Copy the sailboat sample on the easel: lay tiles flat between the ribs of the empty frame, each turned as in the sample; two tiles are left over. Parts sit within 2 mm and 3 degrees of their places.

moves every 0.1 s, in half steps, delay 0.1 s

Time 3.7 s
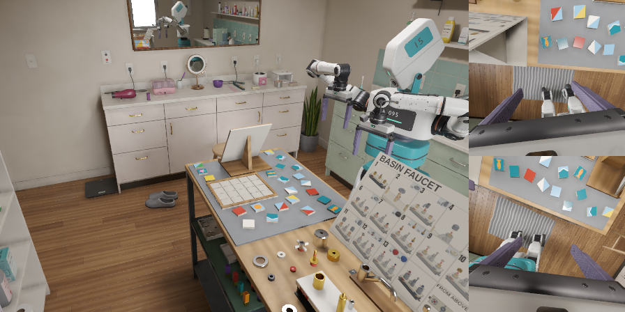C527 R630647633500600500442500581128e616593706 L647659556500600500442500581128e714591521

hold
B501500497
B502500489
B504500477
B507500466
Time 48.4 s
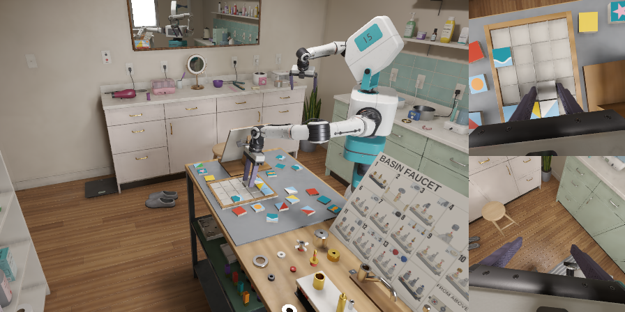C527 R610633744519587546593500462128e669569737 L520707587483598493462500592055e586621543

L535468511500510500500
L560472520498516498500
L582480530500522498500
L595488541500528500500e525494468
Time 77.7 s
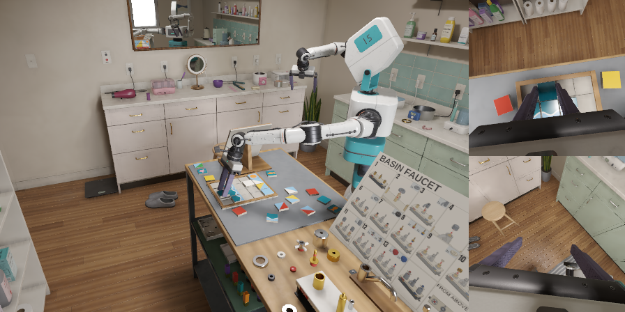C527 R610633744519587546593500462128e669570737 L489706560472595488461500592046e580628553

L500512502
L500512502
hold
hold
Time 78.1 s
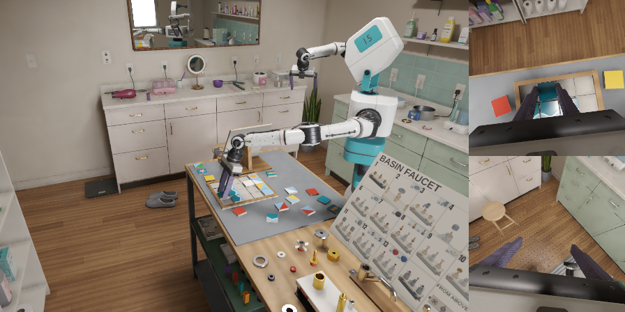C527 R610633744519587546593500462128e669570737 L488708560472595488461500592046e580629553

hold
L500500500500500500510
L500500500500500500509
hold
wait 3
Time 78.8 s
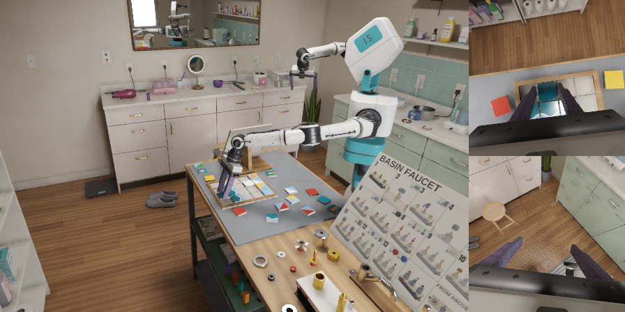C527 R610633744519587546593500462128e669570737 L488708560472595488461500592055e580629553

L500496500
L502480502
L507460507498502502500e509468485
L518440518498506504500
L531424531500508504500
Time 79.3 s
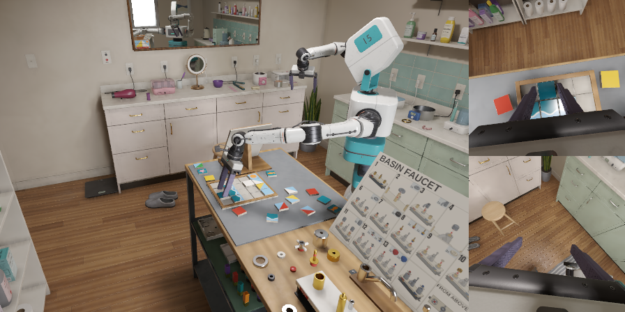C527 R610633744519587546593500462128e669570737 L490702561470595488463501593055e582623550

L542414540500512504500
L550410549498516504500
L555408555498518504500
L559408560497518506500
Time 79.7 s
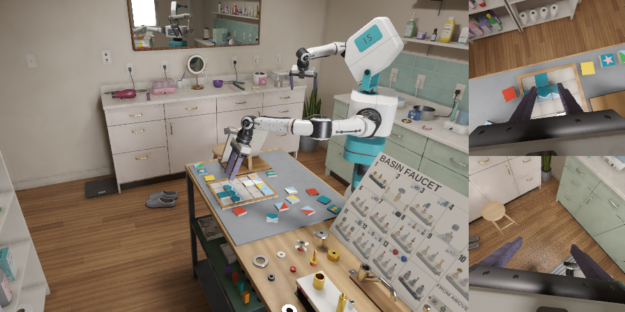C527 R610633744519587546593500462128e669570737 L499683571465593490473500596055e589616540

L561408560499518506500e526470476
L561408560500518504500e521466486
L561410560500518504500e517468494
L561408560499518506500
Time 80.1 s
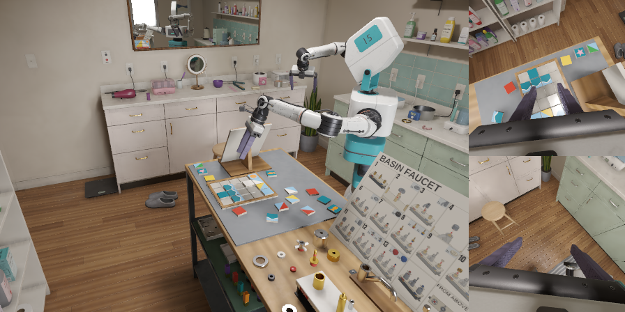C527 R610633744519587546593500462128e669570737 L512662584459591494486500599055e594609536

L563408560499518506500
L560408562500518504500
L559412560500518504500
L555416557500518504500e506460517
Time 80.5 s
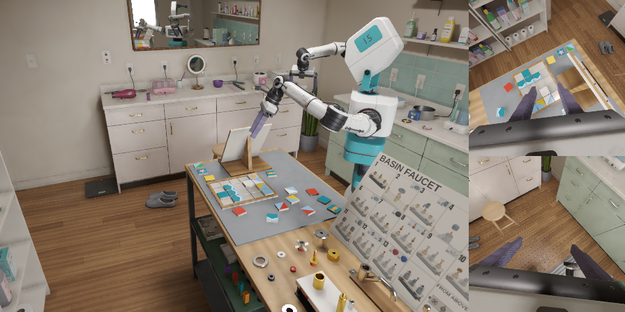C527 R610633744519587546593500462128e669570737 L526642598454589500500500600055e596602537

L548428549500516504500e506462517
L539442538500512504500e505470515
L528460527502508502500
L516476518502506500500
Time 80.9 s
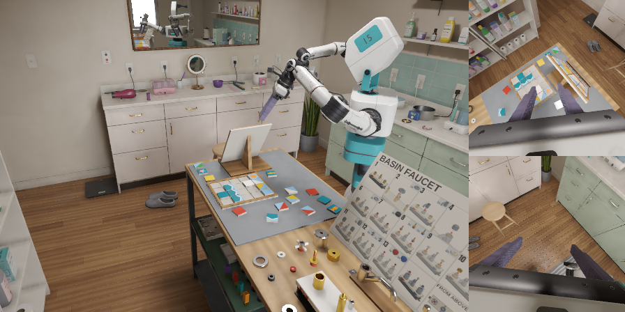C527 R610633744519587546593500462128e669570737 L536627607450587505511501599055e597596540

L507488509
hold
L500500500500500500500
hold
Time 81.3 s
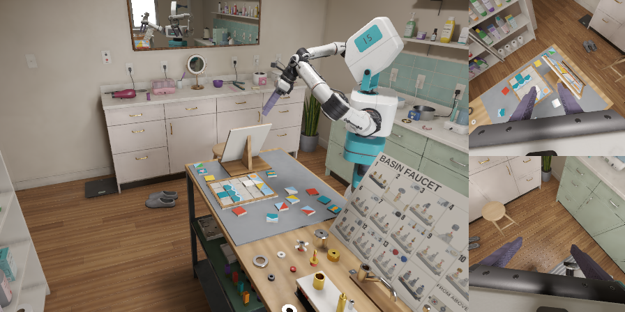C527 R610633744519587546593500462128e669570737 L537624609451587506513500599055e597595541

hold
B500500494
B500500483
B500500470
R502500502 L500500504 B500500458
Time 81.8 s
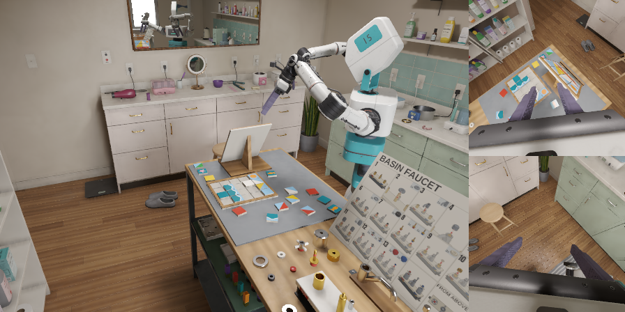C527 R616633748521587545591500458128e674570737 L536625616451587509518500598055e593595545

B500500449
B500500441
R502500500 L500500502 B500500434
B500500429
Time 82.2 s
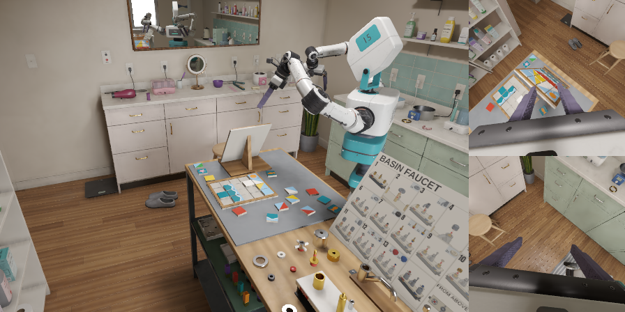C527 R637633758529587541582500442128e693570738 L535625644453587517535500594055e578595564

B500500426
B500500425
R500500500 B500500427
B500500431
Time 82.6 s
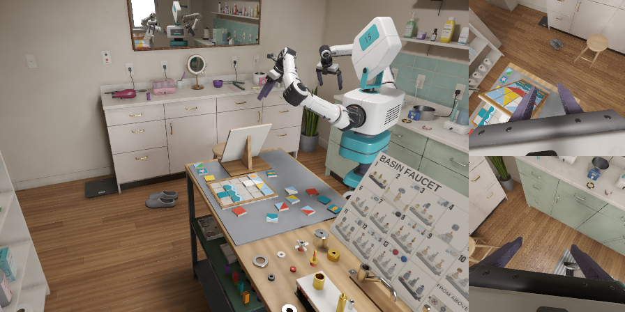C527 R667633766537587533566500425128e716570733 L541625678459587527555500583055e564595590

B500500436
B500500444
B500500453
L500500498 B500500463
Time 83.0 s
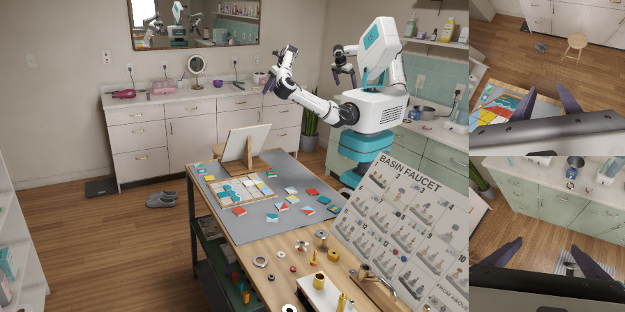C527 R691633767543587526552500414128e733570726 L551625703464587534569500572055e558595613

R498500500 L498500498 B500500474
L498500498 B500500487
R496498500 L498500496 B503500493
B511500487
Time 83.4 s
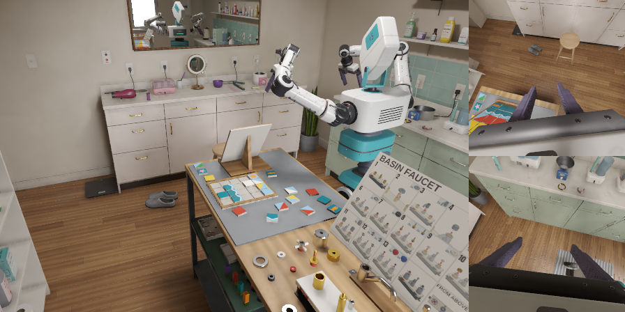C527 R697633767544587524547500412128e737570724 L555625710466587536573500568055e557595620

B522499473
R501504506 L499502508 B533499459
L501502510 B543498447
R502502502 B550497438
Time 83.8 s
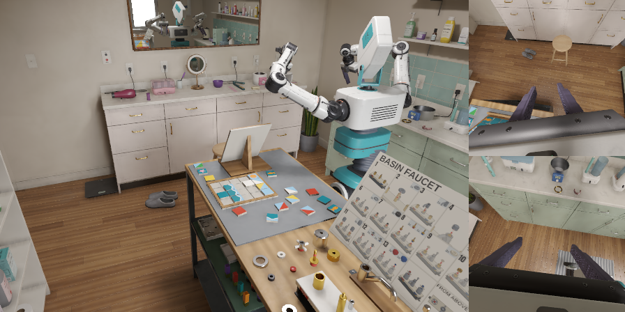C527 R707633777547587518536500407128e742570730 L558624737471587540581500559055e550595647

B555497432
B557496430
L502500502 B557496430
B554496433
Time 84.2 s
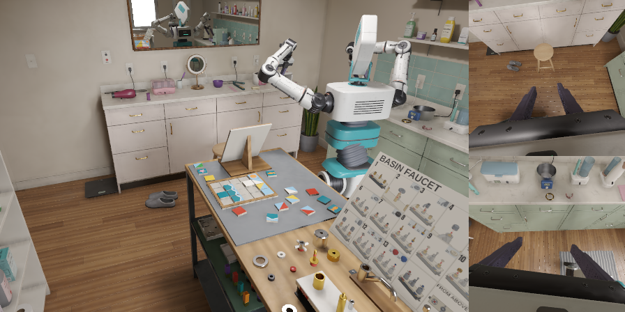C527 R727633793549587508516500401128e751570739 L574625786480587545591500541055e546595700

B548497439
B541498448
L498498496 B532499460
B522499473
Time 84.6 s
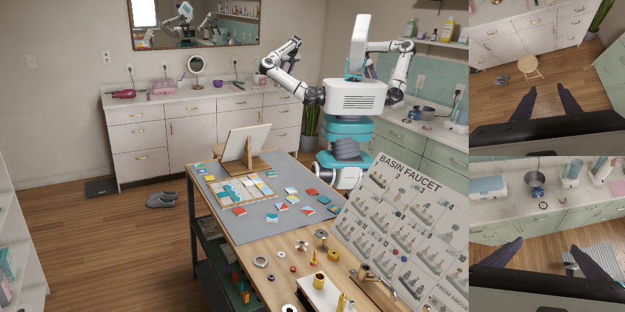C527 R745633802550587499499500400128e760570744 L593625820487587548597500525055e551595739

R498498498 L497498494 B510500487
R496498498 L497498494
hold
hold
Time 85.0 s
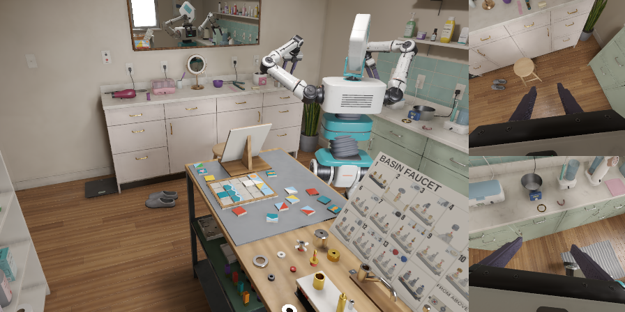C527 R747633802550587498497500400128e760570745 L595624823489587549597500523055e552595744

hold
hold
hold
hold
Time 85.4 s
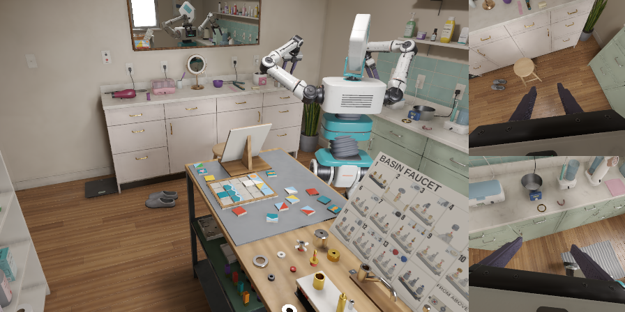C527 R747633802550587498497500400128e760570745 L595625824489587549597500523055e552595744

B501500502
B503500506
B507500511
B511500517
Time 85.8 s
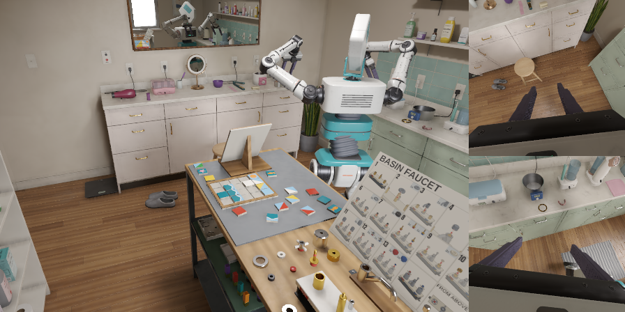C527 R745633805550587499499500400128e759570748 L593624823488587548597500525055e551595743

B515500523
B518501528
R498500502 L498500500 B520501532
B523501537
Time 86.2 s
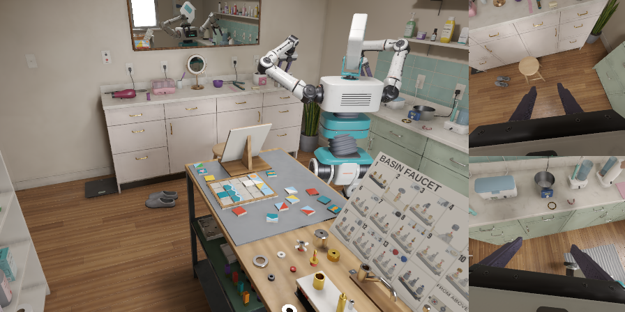C527 R735633818550587504507500400128e754570763 L582625824484587547595500533055e547595740

B526501542
B530501547
L498502500 B532501551
B535502555
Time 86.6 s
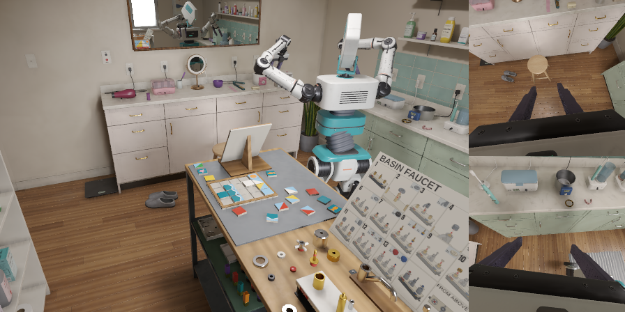C527 R716633839549587511521500402128e743570787 L564625823477587544589500546055e541595735

R498500500 B537502560
B540502564
B542502566
B544503569
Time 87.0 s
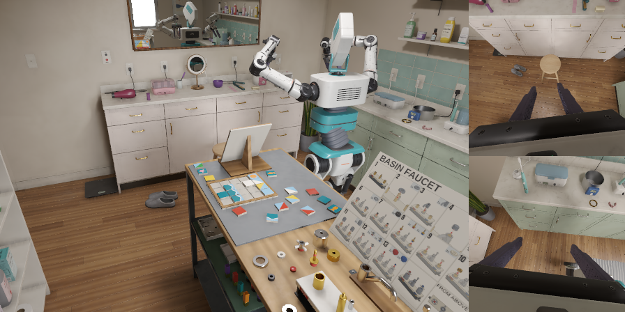C527 R686633863546587520540500408128e722570817 L539625817469587539578500562055e535595726

B545504573
B547504575
L498500498 B548503577
B549503579
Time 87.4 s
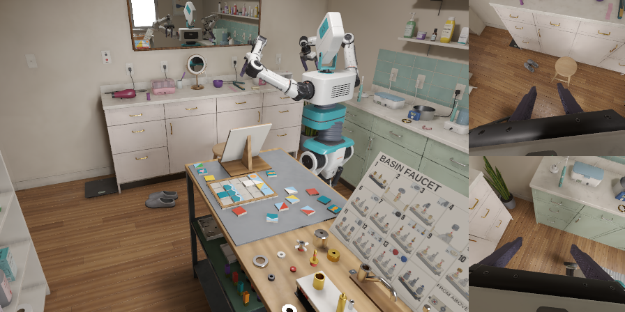C527 R644633882540587530560500420128e690570846 L512625804461587531562500579055e529595714

R500500500 B550504581
B552504582
B552504583
B552504584
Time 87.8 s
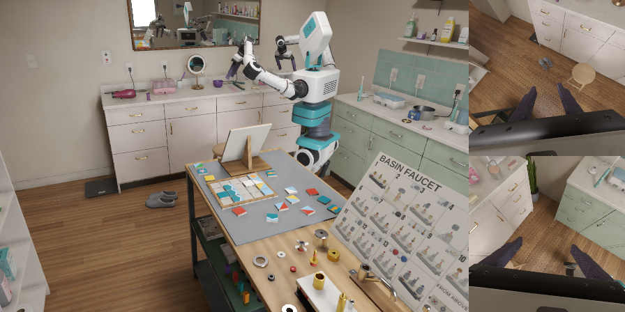C527 R595633892531587539578500438128e649570869 L488625783454587520540500592055e526595700

L500500498 B552504584
B552504583
B552504583
B552504582
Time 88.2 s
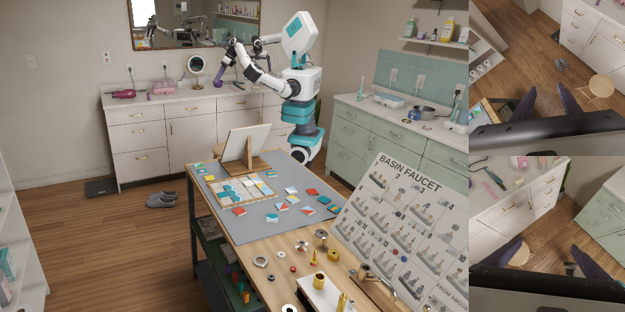C527 R544633889520587546592500460128e602570880 L469625755451587507515500599055e527596686

B551504581
B549503579
B548503577
B547503575
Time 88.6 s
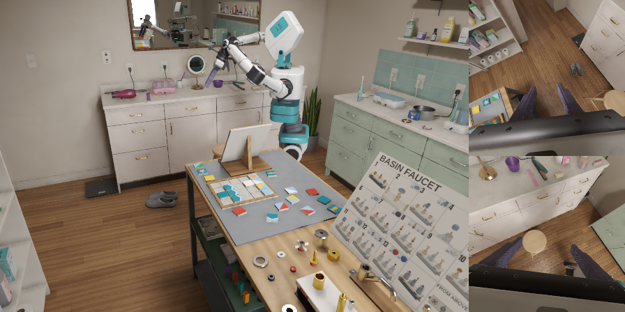C527 R498633874508587549599500484128e556570880 L458625726450587495490500599055e532596673

L500500500 B546503573
B544503570
B542503567
B539503563
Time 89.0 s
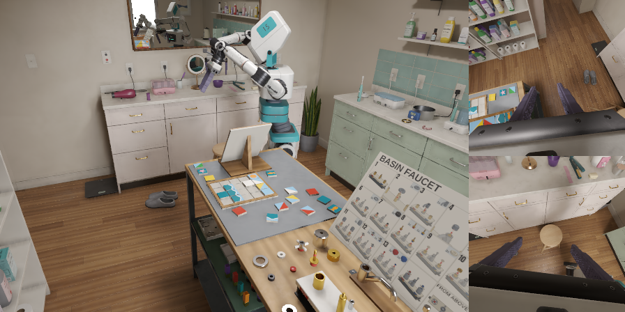C527 R461633851497587550600500506128e517570870 L454625698453587484468500595055e538596662

B537502559
B535501556
L500500502 B532501552
B529501547
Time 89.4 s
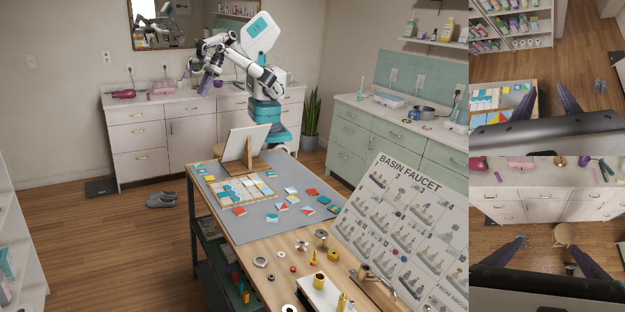C527 R436633828488587549597500523128e488570856 L456625676456587476452500588055e545595656

B527501542
R502500502 B524501538
B520501533
L500498500 B517501527
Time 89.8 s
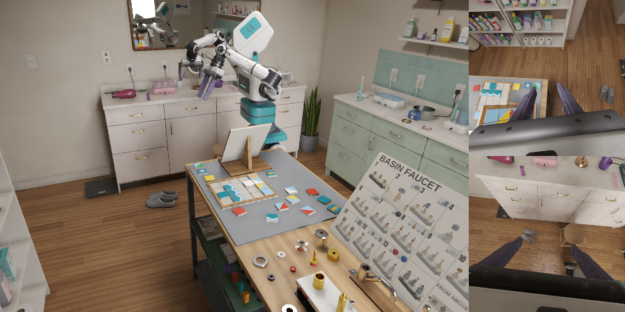C527 R421633810483587547594500535128e469570844 L459625661459587471442500581055e550595651

B514500522
L500500502 B511500517
R500500502 L498500504 B508500512
L500500502 B504500506
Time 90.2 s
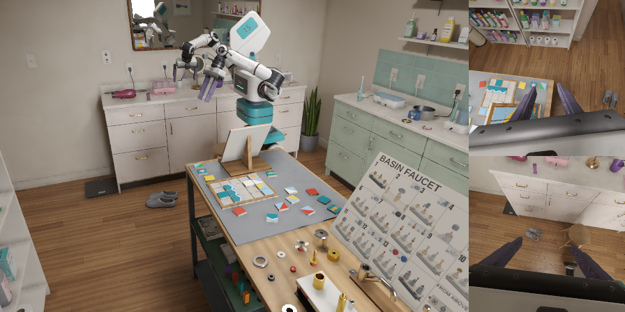C527 R415633801480587546592500540128e461570837 L461625654461587469438500578055e552595650

hold
hold
hold
R500500500
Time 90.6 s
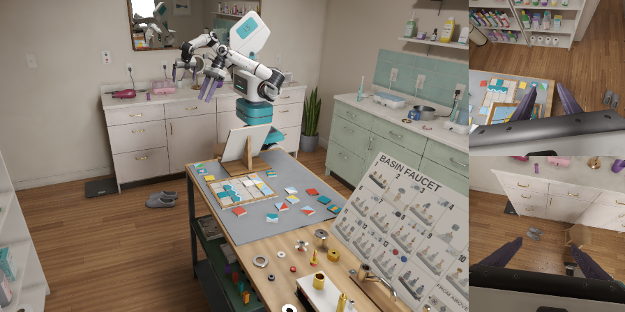C527 R415633800480587546592500540128e461570837 L461625654461587469437500578055e552595650

hold
hold
hold
B503500500
B509500499
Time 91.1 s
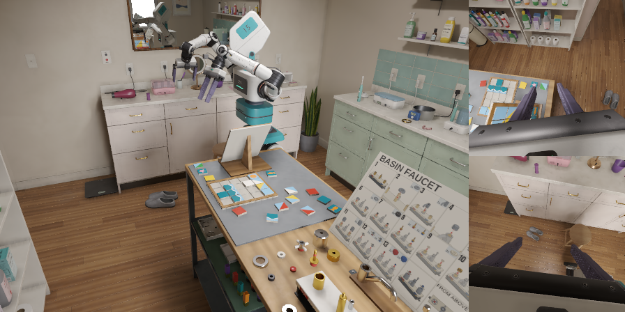C527 R415633800480587546592500540128e461570837 L461625654461587469437500578055e552595649

B516500499
B523500499
B530500498
B536500497
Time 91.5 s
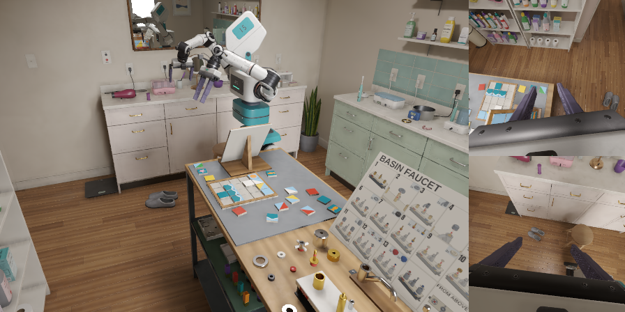C527 R406633797480587546592500540128e452570834 L452624650461587469438500578055e542595646

B542500497
B547500497
B552500497
B556500497
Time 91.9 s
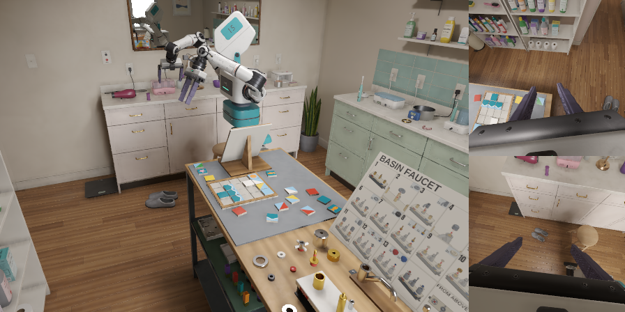C527 R387633790480587546592500539128e434570826 L432625643461587469438500579055e522595637

B560500497
B563499496
B566499496
B568500496
